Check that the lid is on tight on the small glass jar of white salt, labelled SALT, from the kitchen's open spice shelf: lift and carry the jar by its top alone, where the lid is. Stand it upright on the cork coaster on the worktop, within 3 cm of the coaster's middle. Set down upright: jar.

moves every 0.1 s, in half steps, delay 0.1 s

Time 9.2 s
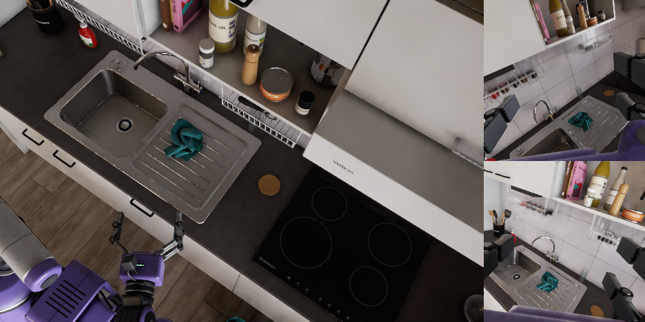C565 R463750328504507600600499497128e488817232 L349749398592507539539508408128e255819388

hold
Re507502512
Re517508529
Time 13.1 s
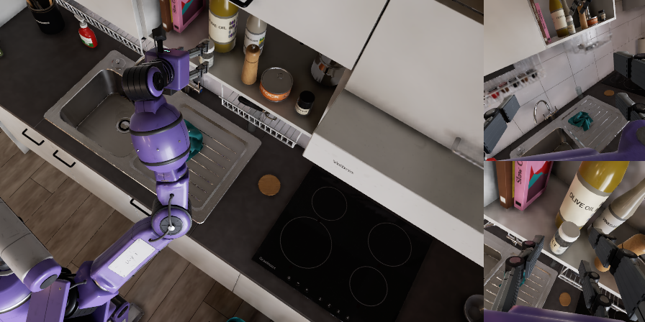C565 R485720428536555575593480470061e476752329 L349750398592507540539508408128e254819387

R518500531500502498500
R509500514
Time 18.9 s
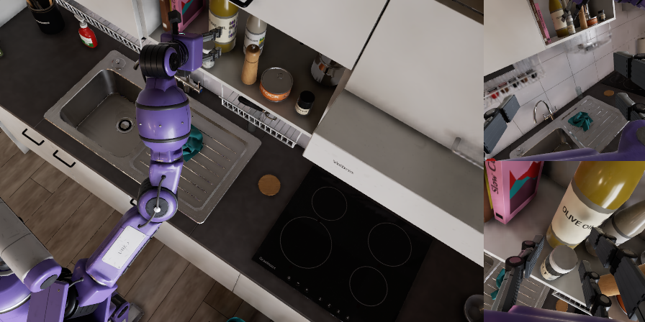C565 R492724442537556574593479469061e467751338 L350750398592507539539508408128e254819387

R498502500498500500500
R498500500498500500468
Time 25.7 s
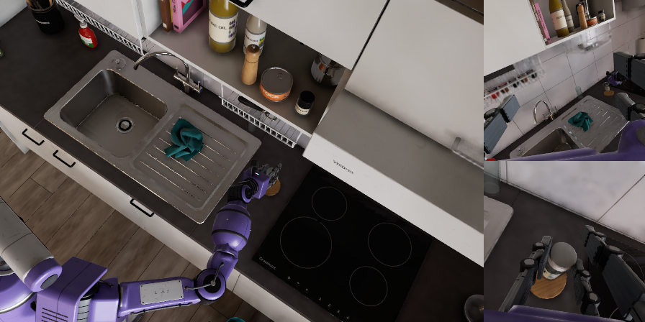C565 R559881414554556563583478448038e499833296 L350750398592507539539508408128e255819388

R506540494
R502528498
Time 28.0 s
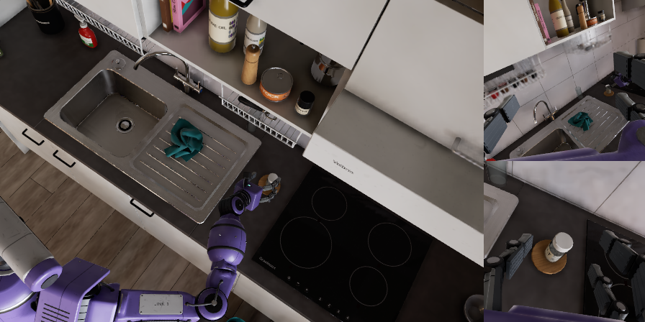C565 R550874401555555563582478447090e501830282 L349749398592507539539508408128e255819388

R466460462
R477474475
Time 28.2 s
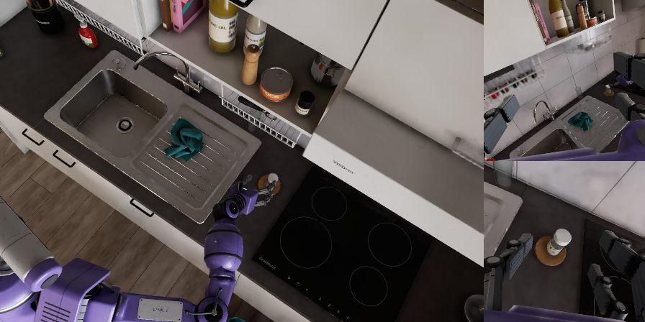C565 R546869396555555563582478448090e501826275 L349749398592507539539508408128e255819388

R487486489
hold
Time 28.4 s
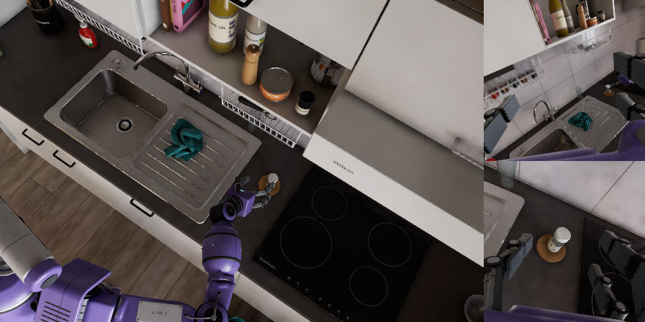C565 R543867394555555563582478448090e502823272 L349749398592507539539508408128e255819388

R500500500
hold
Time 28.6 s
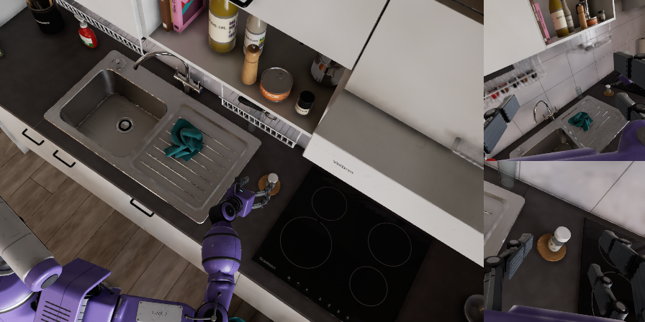C565 R543866394555555563582478448090e502823271 L350750398592507539539508408128e255819388

hold
hold
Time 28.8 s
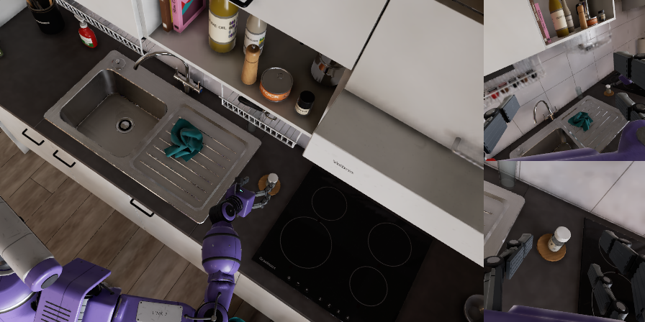C565 R543866394555555563582478448090e502823271 L349749398592507539539508408128e255819388

hold
hold
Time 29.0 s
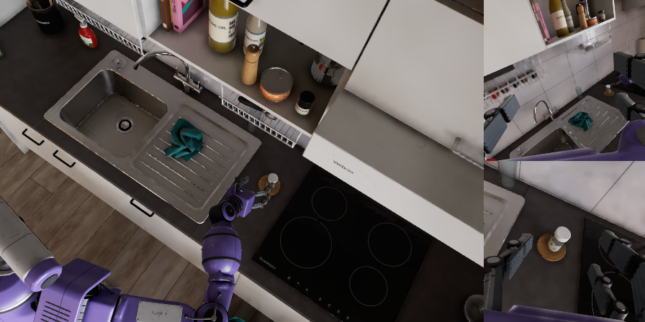C565 R543866394555555563582478448090e502823271 L349749398592507539539508408128e255819388

hold
hold
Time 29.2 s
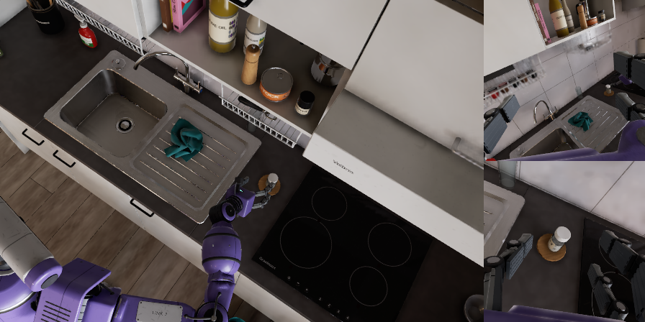C565 R543866394555555563582478448090e502823271 L349749398592507539539508408128e255819388

done
